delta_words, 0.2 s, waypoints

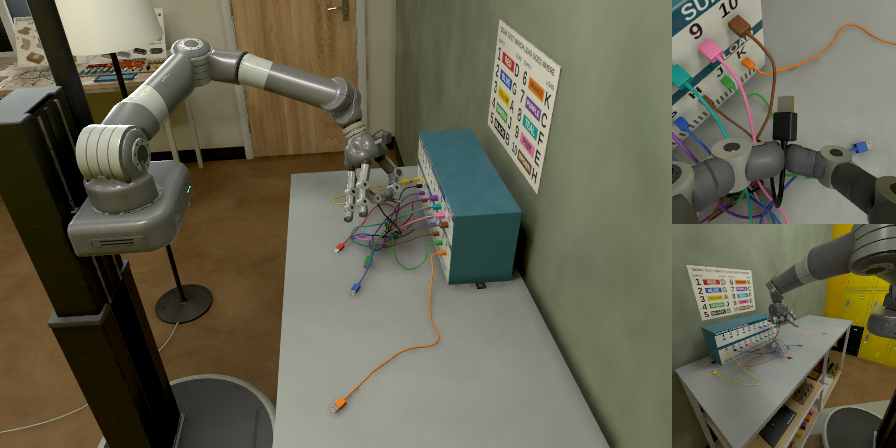R 92 697 1148, 38 80 -46, -74 -3 -67, 0, tips 0 -12 159, 30 108 169, 0 9 161, -30 111 168. Base. Camera 893, -3 55 83, 100 5 0

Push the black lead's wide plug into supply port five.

R left 3 down 5 near 24 tipaway 2 cw 9 tipleft 1t500504497i500502499m500495497r500505497 B500500500
